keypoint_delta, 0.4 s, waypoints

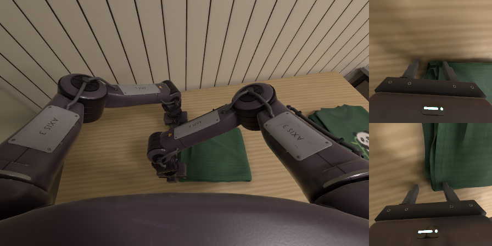R -36 713 163, 13 99 0, 99 -13 0, 62. L -26 713 409, 13 99 0, 99 -13 -1, 62. Base. Head 0 58. Camera 736, 0 85 53, 100 0 0

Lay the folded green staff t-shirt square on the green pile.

R499503500502501499501500499 L500503500 B500500500 E499500
